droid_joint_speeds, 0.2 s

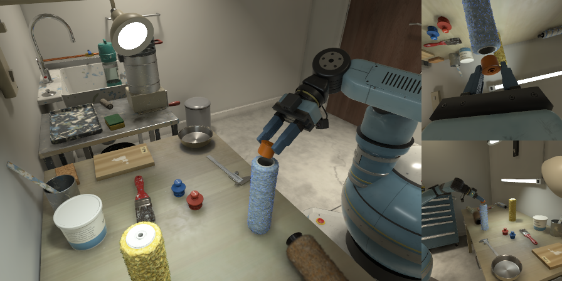R joints -111 81 -108 132 123 82 -70, 549 478 279, 50 63 -59, -75 66 7, 39. Camera 522 1000 605, 27 -81 -53, -95 -30 -2

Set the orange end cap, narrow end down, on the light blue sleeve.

[0.05, -0.05, 0.12, 0.01, 0.09, 0.09, -0.05, 0.64]
